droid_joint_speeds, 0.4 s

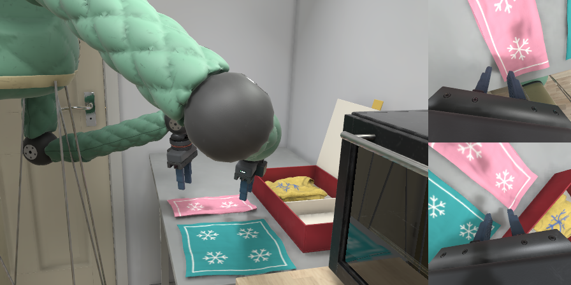R joints 46 46 -82 109 58 -62 -75, 607 -123 80, 4 28 -96, 66 71 23, 34. L joints -8 5 -32 118 -8 -107 -12, 462 27 68, 9 9 -99, -66 -74 -13, 34. Torso joints 938. Base. Camera 199 -1071 506, 30 92 -26, 95 -31 1

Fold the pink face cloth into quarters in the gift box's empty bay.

[-0.07, 0.00, 0.08, 0.05, -0.04, -0.11, 0.55, 0.69, 0.09, 0.22, 0.02, 0.04, 0.49, 0.06, -0.38, 0.69, -0.001, 0.000, 0.000, 0.000]
